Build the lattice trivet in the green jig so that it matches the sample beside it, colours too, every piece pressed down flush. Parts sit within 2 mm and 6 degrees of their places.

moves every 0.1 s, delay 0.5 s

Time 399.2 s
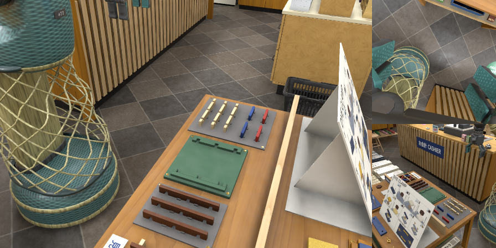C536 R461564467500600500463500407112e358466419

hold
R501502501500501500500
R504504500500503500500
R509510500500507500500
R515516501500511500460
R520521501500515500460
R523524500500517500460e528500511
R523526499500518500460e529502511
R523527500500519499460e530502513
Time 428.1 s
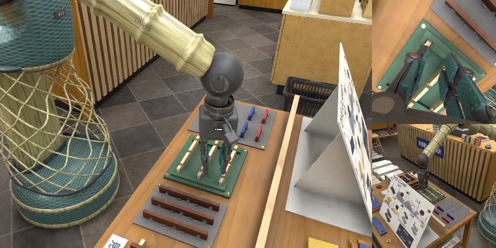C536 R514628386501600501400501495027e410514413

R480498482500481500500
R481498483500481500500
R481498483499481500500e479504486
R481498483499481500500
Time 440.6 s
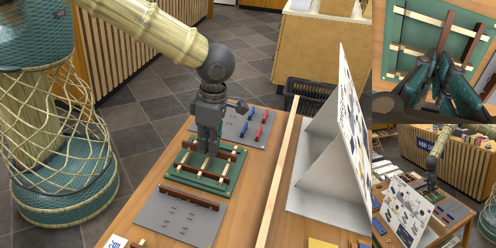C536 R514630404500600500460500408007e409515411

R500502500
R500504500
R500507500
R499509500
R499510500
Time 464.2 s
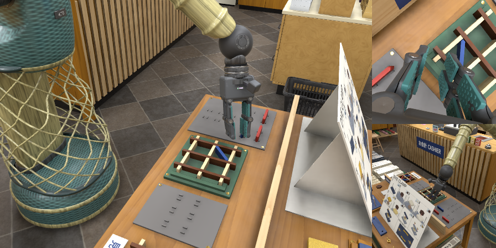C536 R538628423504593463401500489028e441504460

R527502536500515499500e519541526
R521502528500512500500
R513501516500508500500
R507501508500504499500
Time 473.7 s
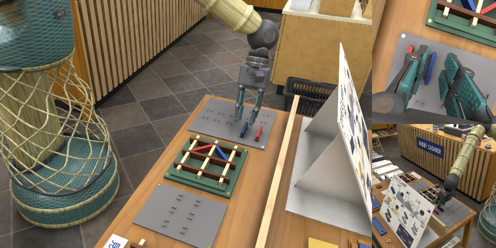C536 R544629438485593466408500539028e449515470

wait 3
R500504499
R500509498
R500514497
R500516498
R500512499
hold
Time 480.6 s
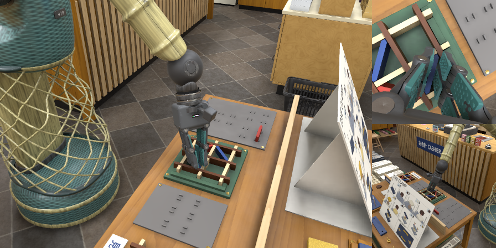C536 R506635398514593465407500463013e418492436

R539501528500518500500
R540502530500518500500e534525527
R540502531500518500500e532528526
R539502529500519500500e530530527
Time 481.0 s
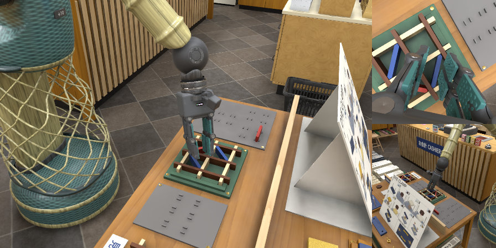C536 R511628402511593465404500471028e421491440

R540502530500519499500e531534528
R540502530500518499500e529537527
R538502528500517499500e528541526
R532501523500515500500e522539523
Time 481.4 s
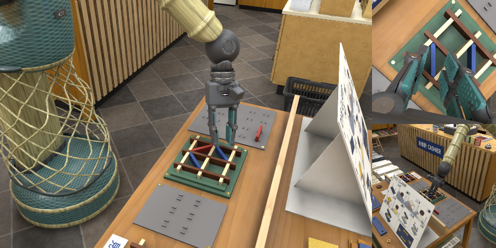C536 R530628416500593463400500500028e435501452

R524501517500511500500e516533517
R514500510499506499500e510520509
R506500505499503499500e505509505
R501500501
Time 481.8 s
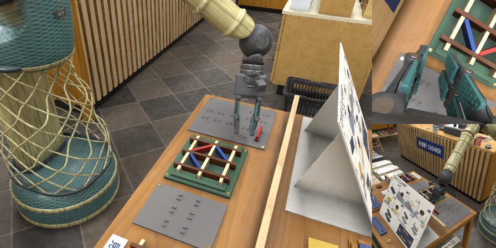C536 R545629427491593464403500525028e448518464

hold
hold
hold
R500504499
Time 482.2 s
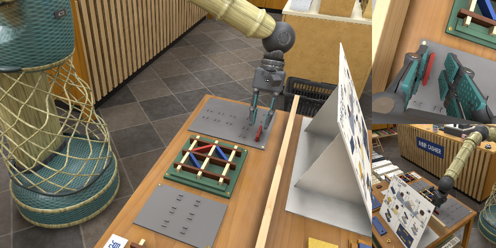C536 R554629433486593466408500539028e453528469

R500509498
R500514497
R500516496
R499512498
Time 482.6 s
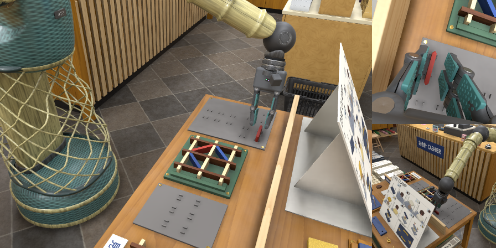C536 R554630433486593466408500539028e453528469

R499505500
hold
R500499500500500500472
R500500500
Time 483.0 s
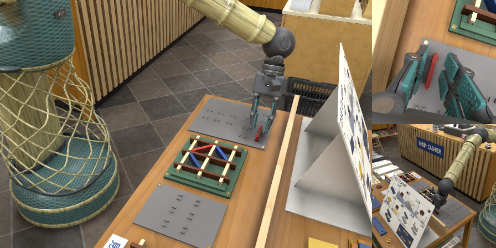C536 R554635432486593466408500539028e454532469

hold
hold
hold
hold
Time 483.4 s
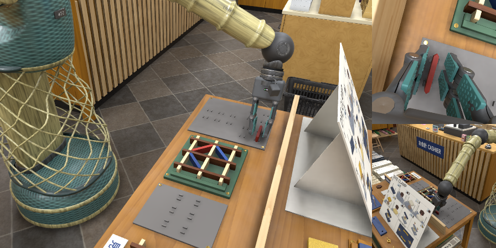C536 R554636432486593466408500539023e454532469

R500496500
R500491500
R499483500
R498479499500501500500
R494479494500504500500
R488484488501507500500
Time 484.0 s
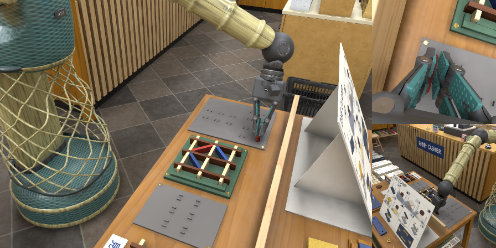C536 R554636432486593466408500539007e454532469

R480493480502511500500
R474499474502515499500e488489477
R471501470502517499500e486490473
R469501469502518499500
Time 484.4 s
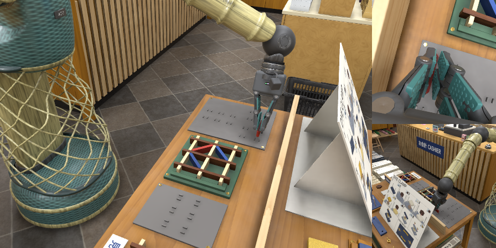C536 R553629432485593466409501540007e452526469

R469501469502519498500
R469501469502519498500
R469502469502519499500
R470502469501518499500e484494475
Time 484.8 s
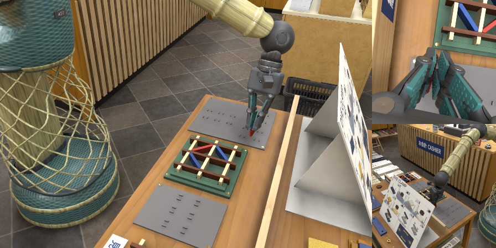C536 R544627422481594471418500557007e447521460

R471501470501517498500
R473501474501516498500
R480500481501512499500
R488500487500508499500
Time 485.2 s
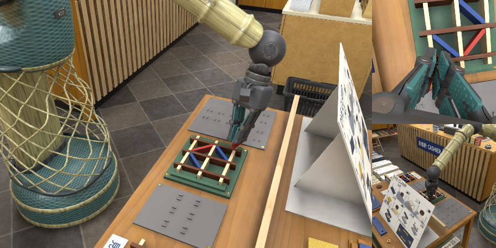C536 R531627408476595480437500577007e441516450

R494500493500504500500
hold
hold
hold
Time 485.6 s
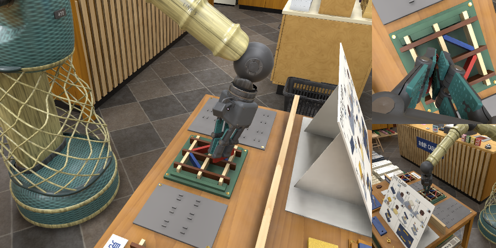C536 R518628396475596488458500591007e435513440

hold
hold
R500499501
hold
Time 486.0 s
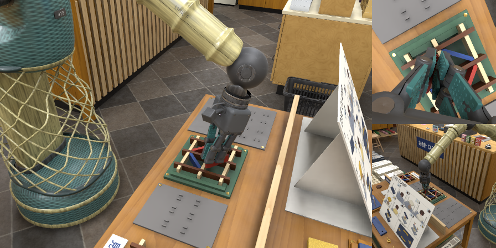C536 R516628393474596490463500593007e434513439

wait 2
R499501501
R498503501
R498505501
R498505500
R498505500499500501500
R499505500499500502500
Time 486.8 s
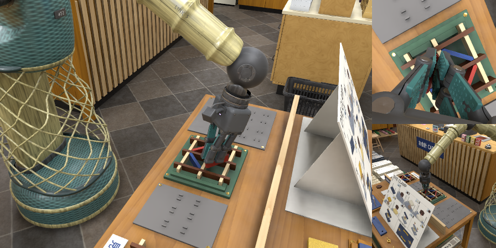C536 R516628394474596490463500593007e434513439

R501507501499500503500
R502509501498500505500
R502509502497500505500
R502507502498500504500
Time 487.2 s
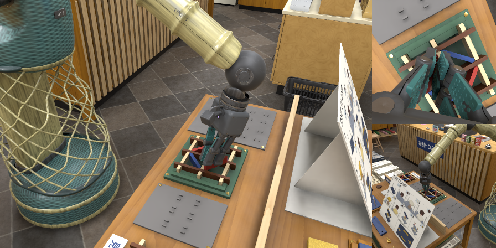C536 R515631393474596489463500593007e434514440

R501504501499500503500
hold
hold
R500502500500500500510
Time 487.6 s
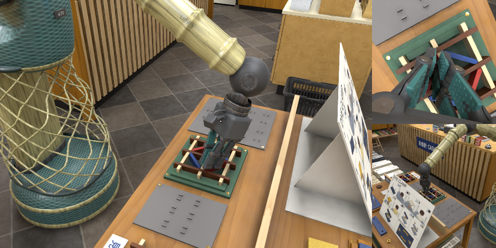C536 R516634394468594487463500593007e438519442

R500502500499500501506
hold
R500501501500500500500
hold
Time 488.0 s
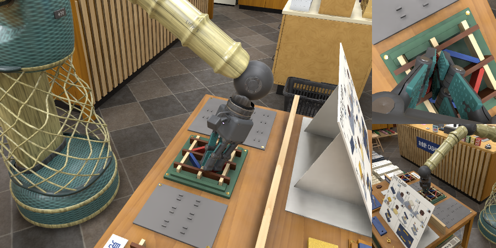C536 R516635394466593486463500593007e440522443

hold
R500496501
R500490501e495493497
R497480502500501498500
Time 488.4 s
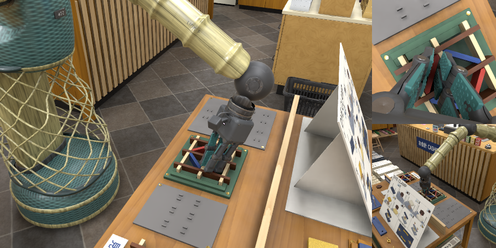C536 R516635394465593485462500593013e440522444

R492474503501501497500
R485473507503500493500
R477476510504500489540
R469476513506500486540
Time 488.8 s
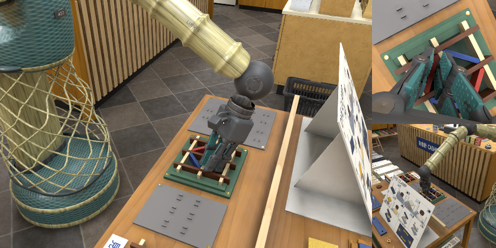C536 R516634394465593486462500593013e439521443

R465476515507500485540e444446477
R468477515507500485521e444455477
R474481513506500488500e451466481
R483488509504500492500e468481487
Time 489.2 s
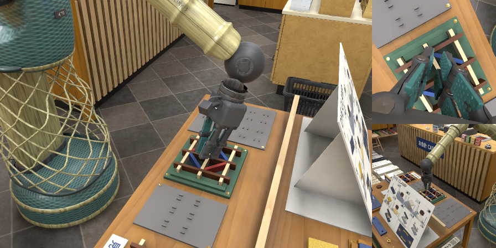C536 R508622397478597490463501593027e429503440

R491494505502500496500e482491492
R496498502e492497496
Re498500499
hold
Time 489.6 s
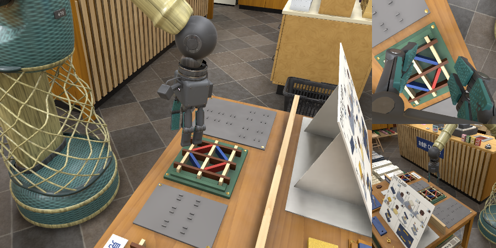C536 R496614403496600498463501593060e407483432

hold
hold
hold
hold
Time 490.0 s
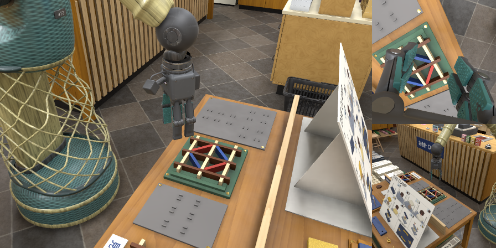C536 R494612404500600500463500593060e402481430

hold
hold
hold
hold
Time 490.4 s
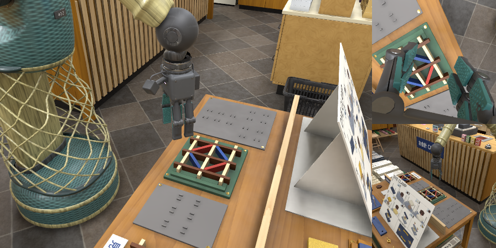C536 R494612404500600500463500593060e402481430

hold
hold
hold
hold
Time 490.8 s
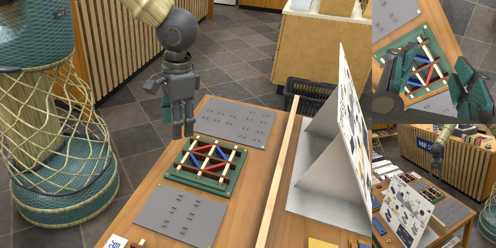C536 R494612404500600500463500593060e402481430

done
